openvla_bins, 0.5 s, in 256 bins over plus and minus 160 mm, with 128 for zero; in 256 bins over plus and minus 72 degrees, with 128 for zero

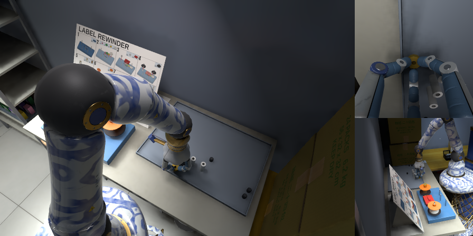R -6 170 786, -4 61 79, 84 -41 35, 15, tips 0 -14 147, 14 8 147, -15 8 146. Camera 756, 4 -61 -79

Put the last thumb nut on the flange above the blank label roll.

128 128 128 128 128 128 0 128 130 127 126 126 127 130 127 128
